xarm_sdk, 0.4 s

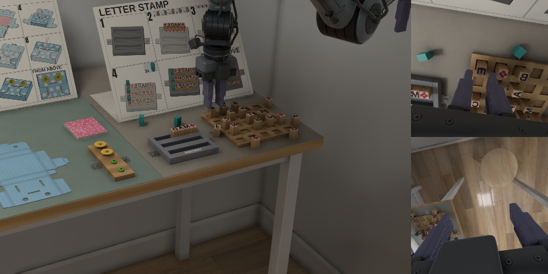R 617 -31 317, 0 0 -100, 0 -100 0, 94. L 319 326 58, 0 0 -100, 100 -3 0, 24. Base. Camera -544 -1035 794, 47 75 -46, 86 -50 5
right.set_servo_cartesian([617.3, -31.2, 316.7, 180.0, 0.0, 0.0])
right.set_gripper_position(850)
left.set_servo_cartesian([318.8, 325.8, 57.8, -179.8, 0.2, 88.4])
left.set_gripper_position(215)
base.move(0.0, 0.0, 0.0)

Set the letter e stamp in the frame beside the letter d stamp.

right.set_servo_cartesian([617.1, -31.1, 316.7, 180.0, 0.0, 0.0])
left.set_servo_cartesian([320.3, 326.2, 56.3, -179.9, 0.1, 89.7])
base.move(-0.1, 0.1, 0.0)
